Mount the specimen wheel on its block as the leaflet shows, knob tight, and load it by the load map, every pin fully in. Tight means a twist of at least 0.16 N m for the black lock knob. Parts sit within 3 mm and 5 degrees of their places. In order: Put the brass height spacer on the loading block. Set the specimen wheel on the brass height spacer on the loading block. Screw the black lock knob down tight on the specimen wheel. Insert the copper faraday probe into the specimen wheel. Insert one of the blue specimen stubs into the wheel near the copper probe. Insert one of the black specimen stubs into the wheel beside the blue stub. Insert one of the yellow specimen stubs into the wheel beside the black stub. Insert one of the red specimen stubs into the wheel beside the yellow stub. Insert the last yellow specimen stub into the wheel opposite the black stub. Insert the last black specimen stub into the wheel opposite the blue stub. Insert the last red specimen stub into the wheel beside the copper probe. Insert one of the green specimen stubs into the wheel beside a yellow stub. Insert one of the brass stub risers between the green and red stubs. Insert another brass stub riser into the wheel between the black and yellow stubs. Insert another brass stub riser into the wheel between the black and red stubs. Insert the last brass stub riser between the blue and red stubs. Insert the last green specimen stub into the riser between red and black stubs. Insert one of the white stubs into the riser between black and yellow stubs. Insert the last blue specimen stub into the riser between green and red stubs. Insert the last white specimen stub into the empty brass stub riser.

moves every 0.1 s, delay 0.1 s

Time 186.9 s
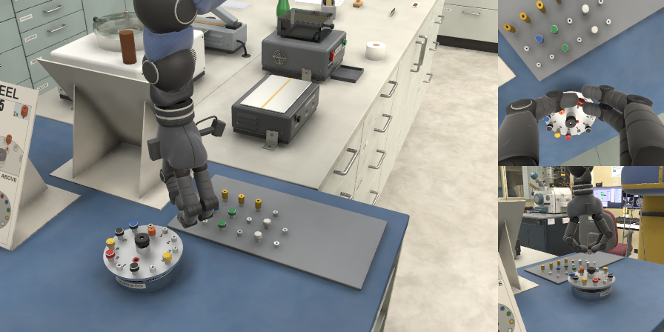C533 R472639426504600492548491412005t500485659i515510660m485514661e547516498

R497496499501527501500
R497497499501526501500
R497497498501526500500e499501498
R496497498501527500500e495494494
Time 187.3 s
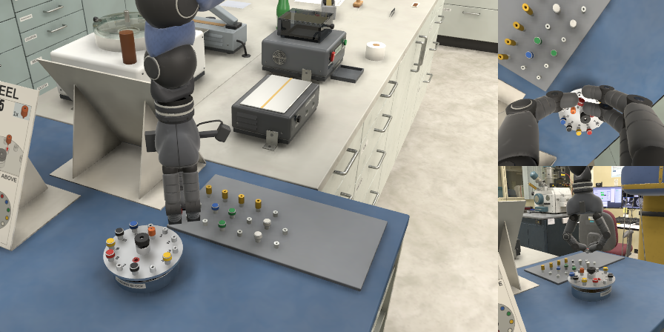C533 R470638427501600492510492401005t500485659i515510660m485514661e548520501

R496497498501527500500e496497495
R497498498501526500500
R496498499501526500500
R496498499501527500500e495499493
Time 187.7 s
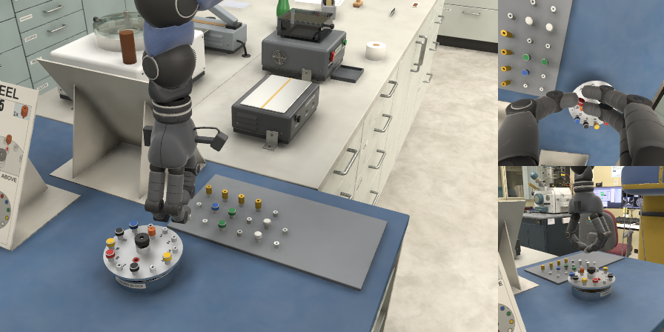C533 R468638426498600494467494406005t500485659i515510660m485514661e548519499

R496499499501527499500e495493491
R495498498502526500500e494499490
R496499498502526499500e496500490
R496498498501527499500e495497490
